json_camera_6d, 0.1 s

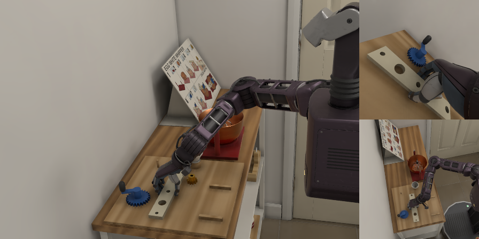R -37 230 1302, 9 89 45, -96 -4 28, 41, tips 13 13 104, 17 67 105, 3 67 105, -11 66 103, -23 66 92. Base. Camera 806, -9 -89 -45
{"arm": {"position": [-0.037, 0.230, 1.302], "rotation": [-0.269, 0.456, -0.849, -0.959, -0.042, 0.281], "gripper": 0.041, "thumb": [0.013, 0.013, 0.104], "index": [0.017, 0.067, 0.105], "middle": [0.003, 0.067, 0.105], "ring": [-0.011, 0.066, 0.103], "little": [-0.023, 0.066, 0.092]}, "base": [0.000, 0.000, 0.000]}

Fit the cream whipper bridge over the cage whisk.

{"arm": {"position": [-0.037, 0.225, 1.300], "rotation": [-0.269, 0.456, -0.848, -0.959, -0.043, 0.281], "gripper": 0.025, "thumb": [0.014, 0.032, 0.101], "index": [0.017, 0.059, 0.104], "middle": [0.003, 0.063, 0.104], "ring": [-0.010, 0.063, 0.102], "little": [-0.023, 0.066, 0.092]}, "base": [0.000, 0.000, 0.000]}
